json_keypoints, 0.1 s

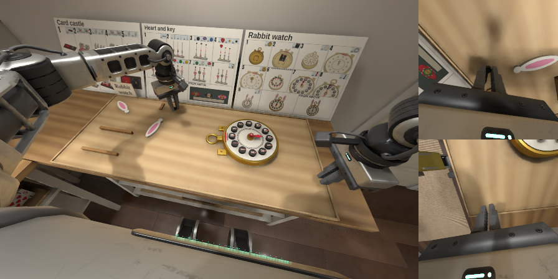R 300 -260 90, 0 0 -100, 100 8 0, 6. L 545 238 50, 0 0 -100, -71 71 0, 13. Base. Head 10 53. Camera 113 13 440, 59 10 -80, 17 -98 0
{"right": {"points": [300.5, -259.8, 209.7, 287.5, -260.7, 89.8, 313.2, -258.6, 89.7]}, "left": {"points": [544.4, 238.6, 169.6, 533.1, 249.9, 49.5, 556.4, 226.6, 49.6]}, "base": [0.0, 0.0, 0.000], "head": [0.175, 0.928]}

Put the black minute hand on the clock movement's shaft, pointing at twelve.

{"right": {"points": [300.4, -260.0, 209.7, 286.3, -260.9, 89.7, 314.2, -258.6, 89.7]}, "left": {"points": [530.8, 197.7, 194.0, 523.2, 203.7, 73.9, 539.0, 191.2, 74.0]}, "base": [-0.1, 0.0, 0.000]}
